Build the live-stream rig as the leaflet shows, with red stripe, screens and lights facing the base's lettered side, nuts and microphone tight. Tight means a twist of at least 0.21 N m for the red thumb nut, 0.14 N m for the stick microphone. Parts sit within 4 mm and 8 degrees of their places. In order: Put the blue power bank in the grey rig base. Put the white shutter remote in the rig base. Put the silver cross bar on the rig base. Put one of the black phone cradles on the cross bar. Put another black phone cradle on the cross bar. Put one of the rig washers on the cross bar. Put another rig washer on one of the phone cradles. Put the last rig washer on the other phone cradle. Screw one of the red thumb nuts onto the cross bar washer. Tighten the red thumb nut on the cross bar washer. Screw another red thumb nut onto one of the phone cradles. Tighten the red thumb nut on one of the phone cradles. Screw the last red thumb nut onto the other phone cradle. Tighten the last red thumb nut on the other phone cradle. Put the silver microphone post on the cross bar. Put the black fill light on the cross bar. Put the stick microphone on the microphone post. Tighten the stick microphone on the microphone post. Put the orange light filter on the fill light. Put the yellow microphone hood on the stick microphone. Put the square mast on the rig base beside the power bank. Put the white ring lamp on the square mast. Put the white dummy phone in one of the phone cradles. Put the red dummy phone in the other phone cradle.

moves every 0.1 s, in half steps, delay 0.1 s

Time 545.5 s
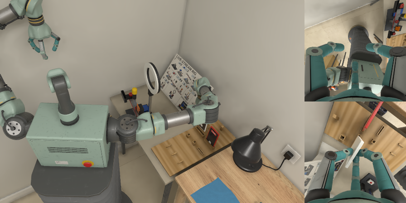C547 R594776491525597494417518448004t500486646i507505644m495505645e573698426 L388668480500600499572501569059t500538639i532481639m468481639e331640451

R429374482
R419382478498502500500
R402400473e498466494
R386420470498504500500e496472504
R372444467e495474510
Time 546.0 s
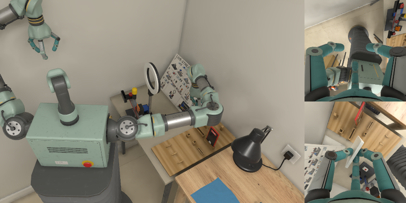C547 R579751487525597494416518449004t500486646i507505644m495505645e574693420 L388668480500600499572501569059t500538639i532481639m468481639e331640451

R364466465
R360484463500502500500
R358494463
R358498461498502500500
R358498461
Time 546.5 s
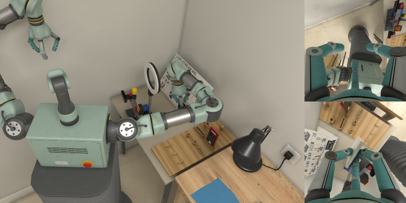C547 R551744480525597494415519450004t500486646i507505644m495505645e573689423 L388668480500600499572501569059t500538639i532481639m468481639e332640451

R358498463498504502500
R356498464e461472586
R356498464
R356498462500502502500
R356498462
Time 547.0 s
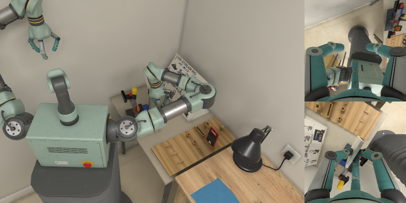C547 R522744473525596493415519452004t500486646i507505644m495505645e566683439 L388668480500600499572501569059t500538639i532481639m468481639e332640451

R356500466498504502500
R355500482
R356500502
R368500537498502502500
R386500570
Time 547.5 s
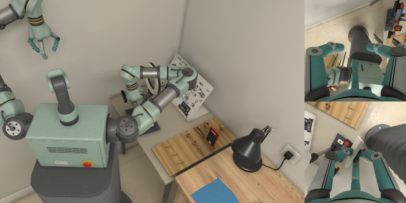C547 R493744469525596493414519453004t500486646i507505644m495505645e547682464 L388668480500600499572501569059t500538639i532481639m468481639e332640451

R409498601500504502500
R426498616
R439498625
R445498627
R445498629502502500500
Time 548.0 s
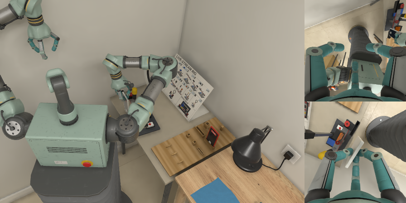C547 R473744489525597491413518455004t500486646i507505644m495505645e527681479 L388668480500600499572500569059t500538639i532481639m468481639e332640451

R445496629
R445496631502502500500
R453496631
R473496630502502502500
R498500622
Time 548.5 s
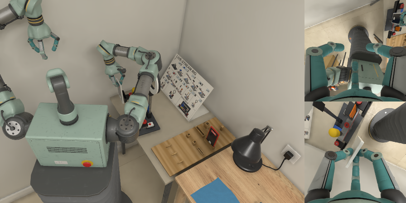C547 R461744517525596490412518456004t500486646i507505644m495505645e507679486 L388668480500600499572500569059t500538639i532481639m468481639e332640451

R531510594
R551524559502502500500
R548536528
R530538508
R512528499
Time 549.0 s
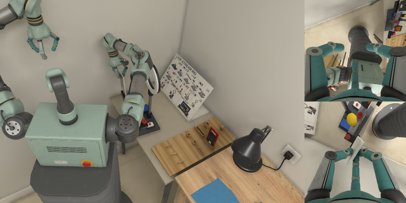C547 R465748536524597490411518457004t500486646i507505644m495505645e498683489 L387668480500600499572500569059t500538639i532481639m468481639e331640451

hold
R500500498502500500500
hold
hold
hold
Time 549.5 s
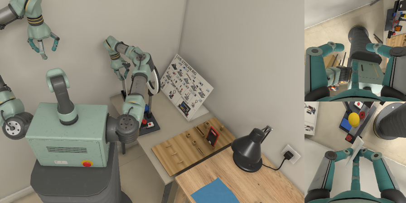C547 R467752537524597491411518458004t500486646i507505644m495505645e499685489 L387668480500600499572500569059t500538639i532481639m468481639e331640451

hold
R502498496
L502498496
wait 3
R502496496
R504496496
R506498496
hold
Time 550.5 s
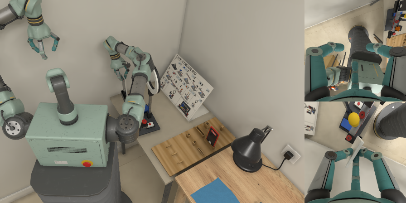C547 R467752537524597491411518458004t500486646i507505644m495505645e499685489 L388668480500600499572500569059t500538639i532481639m468481639e331640451

hold
R502496496
hold
hold
R498496498496506506500
R496496500493510512500
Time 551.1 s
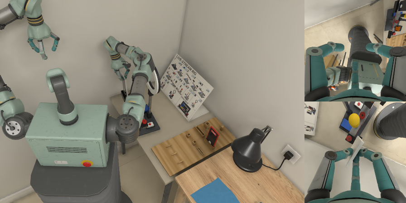C547 R467752536524597491411518458004t500486646i507505644m495505645e500685489 L388668480500600499572500569059t500538639i532481639m468481639e331640451

R496498500493510512500
R498498500496506508500
hold
hold
hold
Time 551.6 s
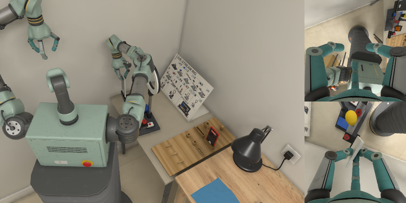C547 R466752537517598487408511462004t500486646i507505644m495505645e500687489 L388668480500600499572500569059t500538639i532481639m468481639e331640451

hold
hold
R502496496
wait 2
R505498488510500503500
R509500479516502507500
R509502479517502509500
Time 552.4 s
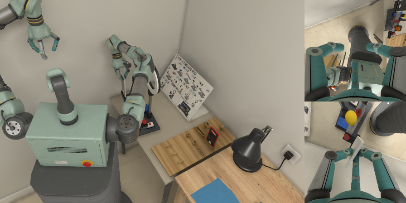C547 R466752537517598488408511462004t500486646i507505644m495505645e501687489 L387668480500600499572500569059t500538639i532481639m468481639e331640451

R507504486
R504506494
R500506496
R500504496
R500500494
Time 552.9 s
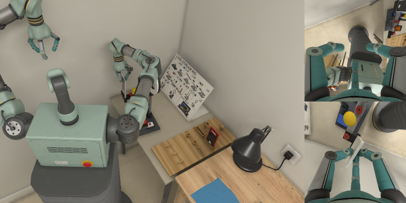C547 R468754535513599495408510463004t500486646i507505644m495505645e509688487 L388668480500600499572500569059t500538639i532481639m468481639e331640451

R503498490
R505498488
R504498492498500498500
R500500500494500496500
R494502508490500495500
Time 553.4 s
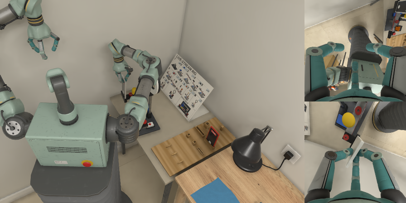C547 R468754534513599494408510463004t500486646i507505644m495505645e510688487 L388668480500600499572500569059t500538639i532481639m468481639e331640451

R493504512490500495500
R493504512492500496500
R495504510494500498500
hold
hold
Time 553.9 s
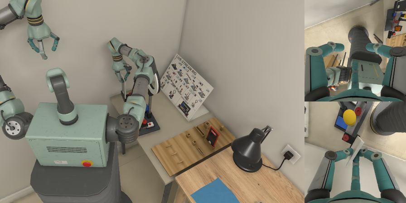C547 R467756536516598488408511463004t500486646i507505644m495505645e502689489 L387668480500600499572500569059t500538639i532481639m468481639e331640451

hold
hold
hold
hold
R500508498
R502520496
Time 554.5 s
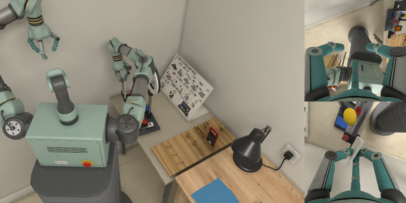C547 R466756537516598487408510463004t500486646i507505644m495505645e501689489 L388668480500600499572500569059t500538639i532481639m468481639e331640451

R502526496
R502524494
R502514496
R502506496t500509496i493495495m509493494
Rt500503499i497498499m503498498
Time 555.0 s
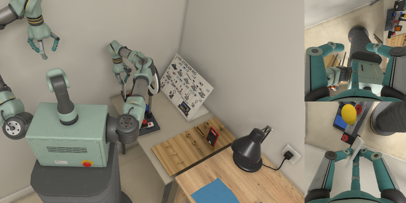C547 R466761536516598487408510463004t500486646i507505644m495505645e502692489 L388668480500600499572500569059t500538639i532481639m468481639e331640451

Rt500499500i501500500m499500500
Rt500498500i502501500m498501500
Rt500497500i503502500m497501500
Rt500496500i504502500m496502500
Rt500494500i507503501m489505501
Rt500497500i507503502m490504501
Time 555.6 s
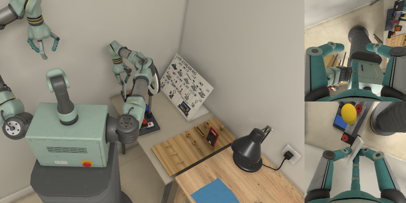C547 R467761537516598487408510463013t500481647i511507645m491507646e502693489 L388668480500600499572500569059t500538639i532481639m468481639e331640451

Ri506503502
hold
Ri502501500m498500500
hold
Ri501500500
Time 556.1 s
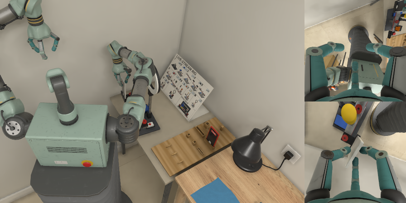C547 R467761537516598487408510463026t500479647i518511646m482511646e502693489 L388668480500600499572500569059t500538639i532481639m468481639e331640451

hold
hold
hold
hold
hold
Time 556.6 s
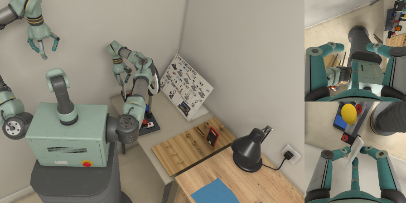C547 R467761537516598487408510463026t500479647i518511646m482511646e502693489 L388668480500600499572500569059t500538639i532481639m468481639e331640451

hold
hold
hold
R502470496
R502442496
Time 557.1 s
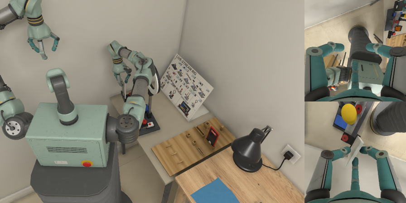C547 R467761537516598487408510463026t500479647i518511646m482511646e502693489 L388668480500600499572500569059t500538639i532481639m468481639e331640451

R500412496
R502400494t500499500i501501500m499501500
R506384494
R512372491
R521364487500498500500
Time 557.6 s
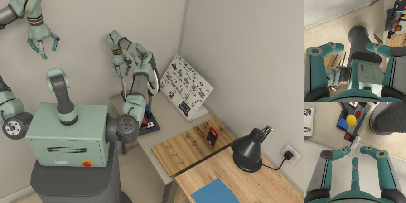C547 R467742536516598487408510463028t500478647i519511646m481511646e501682488 L388668480500600499572500569059t500538639i532481639m468481639e331640451

R527362483500498502500
R537364478502498502500
R545368476502498504500
R562380467502498504500
R580398458502498504500
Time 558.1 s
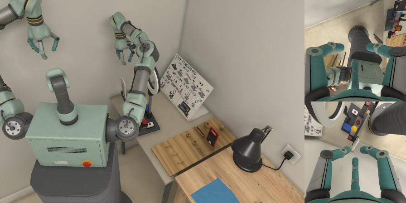C547 R474713533515598489408509461029t500478647i519511646m481511646e504663481 L387668480500600499572500569059t500538639i532481639m468481639e331640451

R601428447500496504500
R615456440
R625478437500498502500
R627492437502498502500
R627496435502498502500
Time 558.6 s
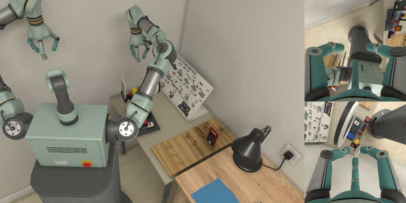C547 R496701522513599490409508460029t500478647i519511646m481511646e522654469 L388668480500600499572500569059t500538639i532481639m468481639e331640451

R627498435502498502500
R625498435502498502500
R625498435502498504500
R625498435
R625498435500498502500
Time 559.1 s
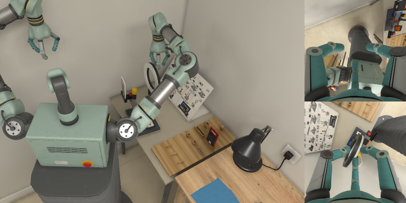C547 R523701509510599492409506458029t500478647i519511646m481511646e545655452 L388668480500600499572500569059t500538639i532481639m468481639e331640451

R623498435500496502500
R623498435
R623496435502498502500
R623496435502498502500e549532433
R625496435502498502500e543536438
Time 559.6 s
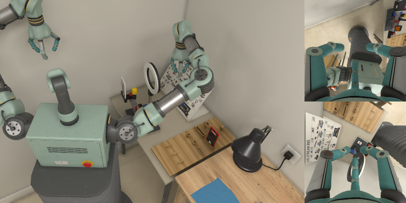C547 R550701496508599494410505457029t500478647i519511646m481511646e559659434 L388668480500600499572500569059t500538639i532481639m468481639e332640451

R623498435e537538444
R623498437502498502500e531534448
R623498437e526530455
R623500435502498502500e522526459
R621506436500496502500e516524465
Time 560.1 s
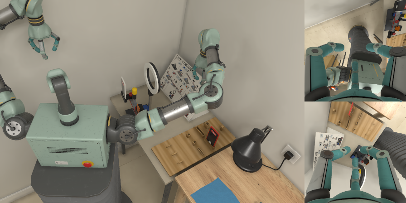C547 R577702483506600496410503456029t500478647i519511646m481511646e568667421 L388668480500600499572501569059t500538639i532481639m468481639e332640451

R613528440502496502500e520540471
R601554445e525562477
R580588456502498502500e529590480
R556610469e527604485
R535626478502498502500e523608483
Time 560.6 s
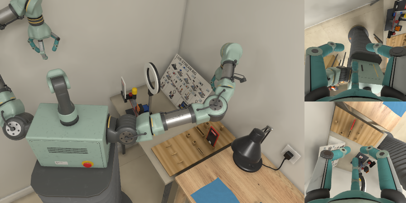C547 R599712472504600497411502454029t500478647i519511646m481511646e573678413 L388668480500600499572500569059t500538639i532481639m468481639e331640451

R523630483
R517634483502498502500
R513632485502496502500
R513634485504496502500
R515634487504498502500
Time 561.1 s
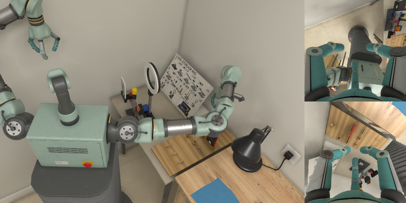C547 R604741470502600498412501452029t500478647i519511646m481511646e576698408 L388668480500600499572501569059t500538639i532481639m468481639e331640451

R515634487504498502500
R515630489
R512620491504498502500
R508606492
R504582494
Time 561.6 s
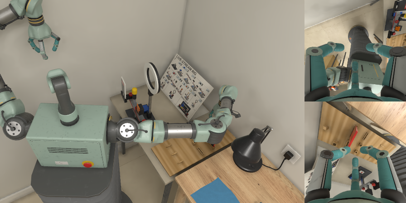C547 R608770468500600499413500451029t500478647i519511646m481511646e576704405 L388668480500600499572501569059t500538639i532481639m468481639e331640451

R502558496502500500500
R498530498
hold
hold
R498496496
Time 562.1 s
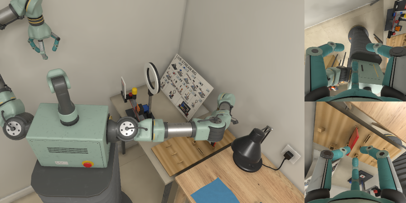C547 R608780468500600500413500451029t500478647i519511646m481511646e576703407 L388668480500600499572500569059t500538639i532481639m468481639e331640451

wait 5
R494494498
R492494498
hold
hold
hold
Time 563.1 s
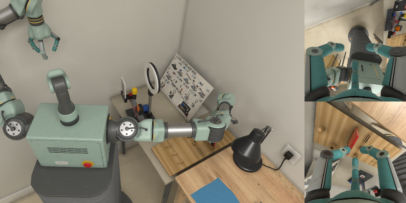C547 R608780468500600500413500451029t500478647i519511646m481511646e576703406 L388668480500600499572501569059t500538639i532481639m468481639e331640451

R502510502500496500500
R506526504500494500500
R506540504
R502546502
R500544500500498500500e496504532 Le504500504
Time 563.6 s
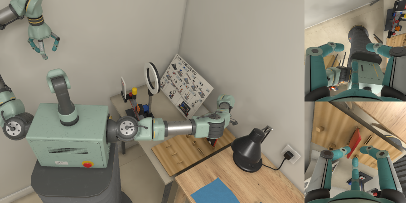C547 R609785469500600500414500448029t500478647i519511646m481511646e576702410 L388668480500600499572500569059t500538639i532481639m468481639e331640451

R498540496e495510526
R498526496
hold
hold
hold
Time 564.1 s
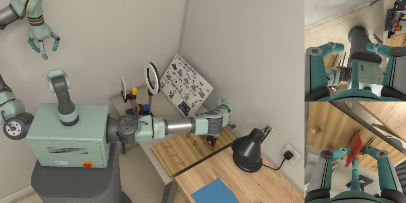C547 R609792469500600500415500448029t500478647i519511646m481511646e575703414 L388668480500600499572501569059t500538639i532481639m468481639e331640451

Rt500505500i497498500m503498500
Ri496497500m504498500
Rt500506500m504498500
Rt500506500i496497500m504497500
Rt500506500i496498500m504497500
Rt500506500i496498500m504497500
